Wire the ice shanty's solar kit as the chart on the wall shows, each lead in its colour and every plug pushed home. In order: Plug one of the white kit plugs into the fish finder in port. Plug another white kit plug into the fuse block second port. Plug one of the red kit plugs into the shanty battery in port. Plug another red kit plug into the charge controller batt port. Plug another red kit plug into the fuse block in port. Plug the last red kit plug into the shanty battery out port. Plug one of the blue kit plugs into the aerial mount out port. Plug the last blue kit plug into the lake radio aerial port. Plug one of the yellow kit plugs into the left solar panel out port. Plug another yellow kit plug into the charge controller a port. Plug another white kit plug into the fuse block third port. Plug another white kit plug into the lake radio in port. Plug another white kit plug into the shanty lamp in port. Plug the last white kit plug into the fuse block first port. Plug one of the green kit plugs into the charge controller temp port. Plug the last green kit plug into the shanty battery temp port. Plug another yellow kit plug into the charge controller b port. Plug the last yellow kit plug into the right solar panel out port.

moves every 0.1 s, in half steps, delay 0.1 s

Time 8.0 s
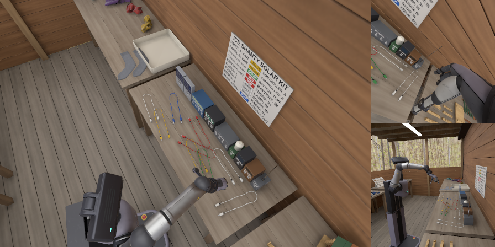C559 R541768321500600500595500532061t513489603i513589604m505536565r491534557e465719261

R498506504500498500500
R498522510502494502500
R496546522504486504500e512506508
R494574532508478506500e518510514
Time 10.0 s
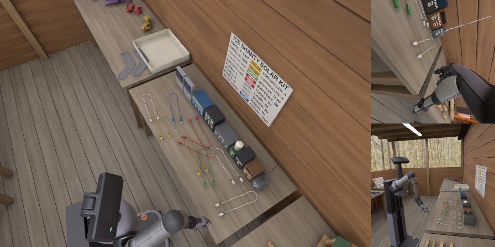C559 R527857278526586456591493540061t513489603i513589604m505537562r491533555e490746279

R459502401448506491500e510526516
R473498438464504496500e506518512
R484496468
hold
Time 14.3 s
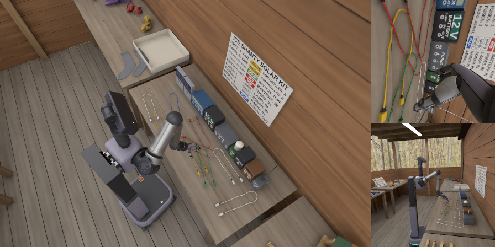C559 R524857401553572455565500576051t513495604i513579605m505537562r491533555e489750403

R642528434t500512500i500487500
R646528432t500512500i500488500e581536439
R646528432t500511500i500495500e580540433
R646528432t500510500i500496500e574544431
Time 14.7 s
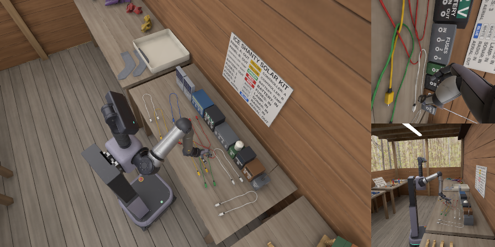C559 R550863391552572455565500576025t513511605i513562605m505536562r491533555e504757393

R646528432t500501500i500496500e567548431
R643528432t501510498i502484497m500500498r500501498e561554430
R634524437t500501500i500499500m500500501r500501500e553556433
R624522443499502497500t501513497i501491497m500500499r500500499e544556437
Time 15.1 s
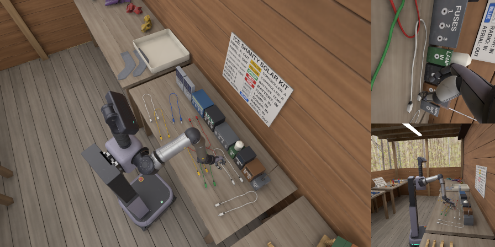C559 R570867381552572455565500576016t513518604i513556605m505536562r491534555e512763385

R606518452t499499501i498507501m500500501r500500501
R587514459i499505501
R557508473r500500501
hold
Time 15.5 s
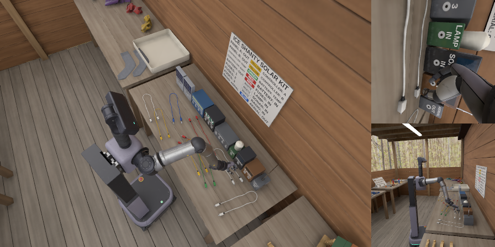C559 R589871373552572454566500575011t513522604i513556605m505536562r491534555e518771376

hold
hold
hold
hold
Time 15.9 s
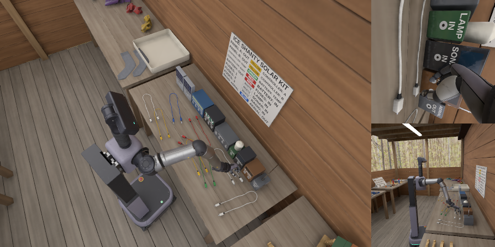C559 R593871371552572454566500575015t512520605i513558605m505536562r491534555e520773374

hold
R503508486
R509520473
R522534466
R533542467501500503500
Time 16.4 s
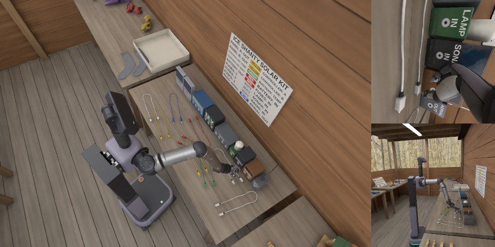C559 R594874368552572454566500575015t512520605i513558605m505536562r491534555e521777371

R533542476
R529536483500500500500t500506500i500496500
R516524490t500507500i500495500
Rt500507500i499500500
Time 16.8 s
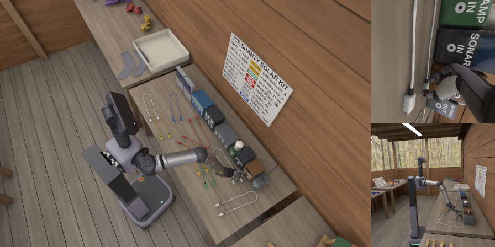C559 R599880365552572454566500575011t512523605i513556605m505536562r491534555e522783368

Rt500506500i500502500
Rt500506500
Rt500506500
Rt500506500
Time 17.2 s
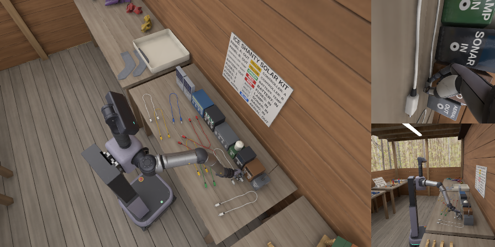C559 R600881364552572454566500575004t513530605i513557605m505536562r491534555e522786368

Rt500502499i500498500
Rt501507497i501491498m500500499r500500499
Rt502513494i502485495m500500497r500500497
R496496500t502517493i502482494
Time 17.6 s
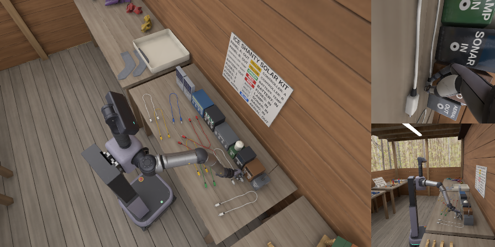C559 R600881364552572454566500575001t512533604i513556605m505536562r491534555e522786368

R480486490i502484495m500500497
R461476480i502485495m500500497r500500498
R433476463r500500498
R413482450m500500497r500500498
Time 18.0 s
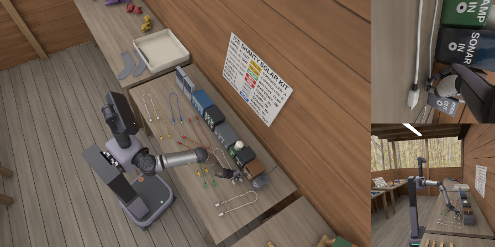C559 R595879362552572454566500575000t512533604i513554605m505537557r491534551e522781367

R398488440
R394492440m500500498r500501498
R398496445m500500498
R412500452e502484474
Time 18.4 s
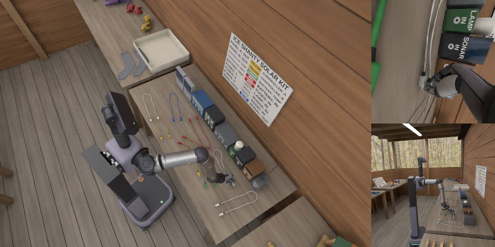C559 R581878354552572454566500575000t512533604i513554605m505537555r491535550e522775364

R439512466m500501498r500501498e504500475
R464524479t502512495i502489497m500501499e505516482
R482522491t501504499i501496499m500500501r500499500e504522493
R491514495t500499500i500501500r500499501
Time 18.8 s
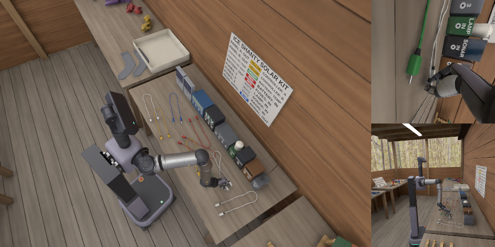C559 R572880348552572454566500575001t512533604i513555605m505537553r491536548e523774361

Rt500498500i500502500
Rt500498500i500502500
Rt500498500
R497496501t500497500i500503500
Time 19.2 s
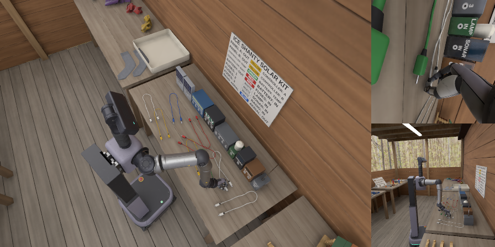C559 R571881348552572454566500575005t512530604i513558605m505537554r491535549e523776361

R495484504t500491500i500504500m500499503r500500503
R490470511t500491500m500500505r500499505
R484458514i499500500m500500505
R481454515i500497500m500500505r500499504
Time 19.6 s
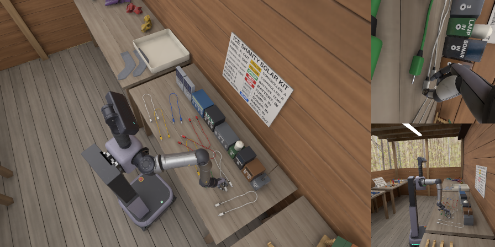C559 R570879349552572454566500575014t512522605i513561605m505536558r491534552e522774361

R485466512
hold
hold
R497496501
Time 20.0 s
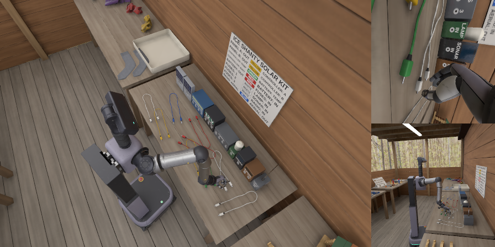C559 R568874350552572454566500575014t512521604i513559605m505536562r491533555e521768363

hold
hold
R499478502503510504500
R501460503507522508500
R503452504516546513500
